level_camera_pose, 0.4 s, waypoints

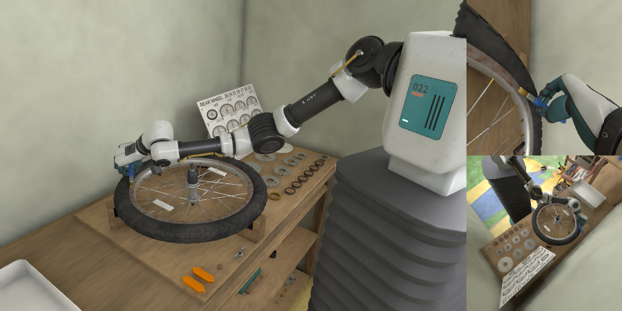R -324 559 967, -13 82 56, -97 0 -23, 8, tips 16 33 124, 25 56 125, 7 57 125, -10 43 56, -22 42 51. Base. Camera 1477, 2 45 89, 100 -4 0
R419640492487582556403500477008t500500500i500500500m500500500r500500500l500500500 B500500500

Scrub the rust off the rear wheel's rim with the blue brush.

R424640507504582557400500507000t503521492i497489496m499490495l501499501
